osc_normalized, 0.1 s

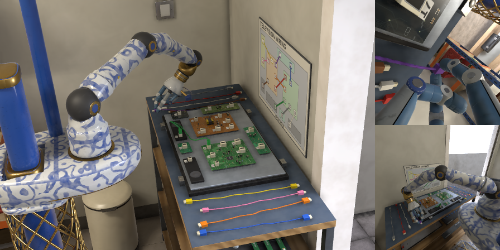R 355 384 50, -65 -7 -75, -75 -8 66, 21, tips 0 28 102, 14 5 151, -13 4 151. Base. Camera 118 -1570 1053, 15 86 -49, 98 -21 -6

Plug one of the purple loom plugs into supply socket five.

[0.011, -0.024, 0.081, -0.003, -0.013, -0.001, 0.91, 0.000, 0.000, 0.000, 0.000, 0.000, 0.000, 0.000, 0.000, 0.000, 0.000, 0.000, 0.000]
